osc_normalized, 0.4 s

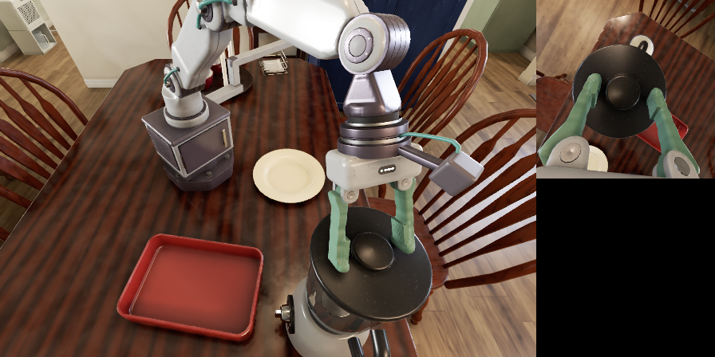R 600 -108 386, 43 -25 -87, -50 -86 0, 70. Camera 611 -297 676, -45 47 -76, 72 70 0

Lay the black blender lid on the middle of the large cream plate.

[-0.001, 0.001, 0.035, 0.002, -0.009, 0.001, -0.20]
